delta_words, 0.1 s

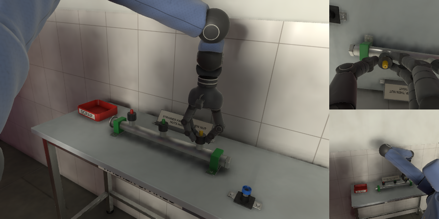R 139 391 694, 0 100 0, -88 0 47, 24, tips 0 -24 176, 15 23 177, -15 23 177. Base. Camera 1293, 1 40 92, 100 -4 0

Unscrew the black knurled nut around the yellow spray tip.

R left 1 up 1 away 2 ccw 25 close 15t500522491i500485495m500484495
